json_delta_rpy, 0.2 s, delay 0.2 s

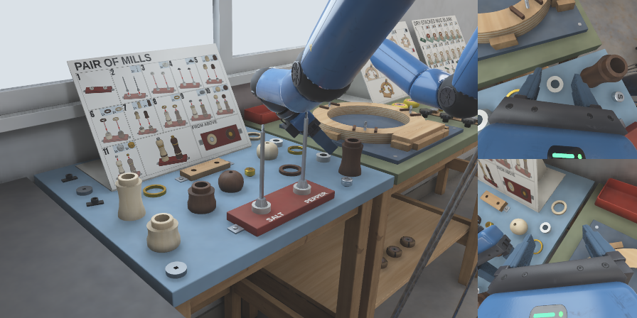R 629 -262 107, 55 45 -70, 64 -77 0, 94. L 497 -192 34, -35 -61 -71, -86 50 0, 59. Base. Camera -141 687 422, 68 -63 -38, -67 -74 0

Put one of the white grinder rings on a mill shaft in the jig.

{"left": {"position": {"x": -0.1, "y": -0.2, "z": -5.7}, "rotation": {"roll": 0.0, "pitch": 0.1, "yaw": -0.1}, "grip": 0.21}}
